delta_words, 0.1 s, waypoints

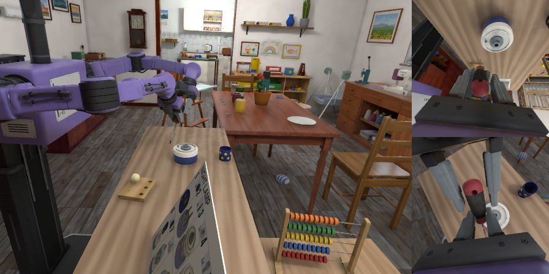R -111 353 1095, 21 82 53, 93 0 -37, 27. L -100 326 1123, -23 79 -57, 93 0 -36, 48. Base. Camera 1328, 2 37 93, 100 -5 0

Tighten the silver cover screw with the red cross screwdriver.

R near 1 tipaway 0 close 10 L left 1 down 4 near 3 tipaway 0 B500500500
